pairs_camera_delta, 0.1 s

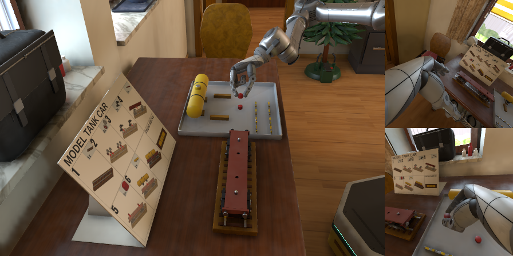R 170 -122 1170, -9 99 -12, -99 -7 15, 5, tips 16 36 134, 17 65 135, 7 48 69, -11 46 61. L 454 33 635, -45 9 89, 75 -50 43, 104, tips 9 10 133, 25 -112 135, 6 -113 135, -11 -113 131. Base. Camera 707, -5 -81 -58

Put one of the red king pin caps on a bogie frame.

R: position x=-7 y=+30 z=-41 rotation rx=+0.0 ry=-0.1 rz=+0.1 grip=-5 thumb thumb_x=+0 thumb_y=+5 thumb_z=-1 index index_x=+0 index_y=-5 index_z=-1 middle middle_x=+0 middle_y=+0 middle_z=+0 ring ring_x=-1 ring_y=+0 ring_z=+0 | L: position x=+0 y=+0 z=+0 | base forward=+0 left=+0 turn_left=+0.0
